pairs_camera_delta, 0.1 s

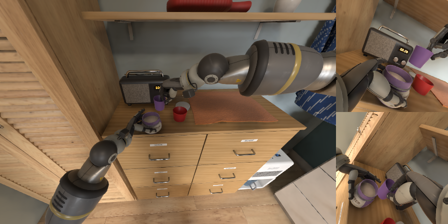R -9 -41 430, -22 66 72, -77 -57 29, 0, tips 13 37 103, 14 49 104, 6 38 53, -9 35 47, -18 35 42. L -75 46 481, 84 0 55, 40 68 -61, 81, tips 14 4 105, 19 -114 89, 2 -90 105, -12 -86 101, -23 -80 90. Camera 364, 0 -79 -61

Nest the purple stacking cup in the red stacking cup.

R: position x=+30 y=-6 z=+15 rotation rx=+0.0 ry=+3.0 rz=+2.3 grip=+1 thumb thumb_x=+0 thumb_y=+7 thumb_z=-3 index index_x=+1 index_y=-8 index_z=-3 middle middle_x=+0 middle_y=+0 middle_z=+0 ring ring_x=+0 ring_y=+0 ring_z=+0 little little_x=+0 little_y=+0 little_z=+0 | L: position x=+0 y=-1 z=-1 rotation rx=+0.0 ry=-0.1 rz=+0.0 thumb thumb_x=+0 thumb_y=+0 thumb_z=+1 index index_x=+0 index_y=-2 index_z=-2 middle middle_x=+0 middle_y=+0 middle_z=+0 ring ring_x=+0 ring_y=-1 ring_z=+0 little little_x=+0 little_y=-1 little_z=-1
